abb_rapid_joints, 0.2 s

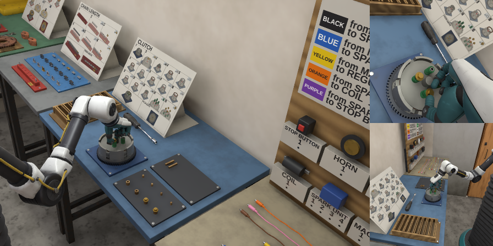R joints 20 16 98 13 -85 7, 519 -327 950, -8 0 -100, 99 -9 -8, 6, tips 17 32 106, 18 61 108, 7 44 68, -10 41 59, -22 40 54. Torso joints 432. Base. Camera -544 -845 1852, 80 20 -57, 28 -96 7
MoveAbsJ [19.7,16.0,98.4,12.5,-85.2,6.6], vmax, fine, tool0;
g_MoveTo 6.1;
Set_thumb [17.4,31.6,106.4];
Set_index [18.0,61.1,107.6];
Set_middle [6.6,44.1,67.8];
Set_ring [-9.7,41.3,59.5];
Set_little [-21.7,40.5,54.3];
Set_torso [431.6];
Set_base [0.0,0.0,0.0];

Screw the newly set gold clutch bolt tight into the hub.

MoveAbsJ [22.3,23.5,95.0,36.4,-85.9,-20.1], vmax, fine, tool0;
Set_thumb [17.4,31.8,106.4];
Set_index [17.6,61.2,107.5];
Set_middle [6.6,44.5,71.2];
Set_ring [-9.7,40.8,64.6];
Set_little [-21.3,39.3,57.4];
Set_base [-0.1,0.0,0.0];
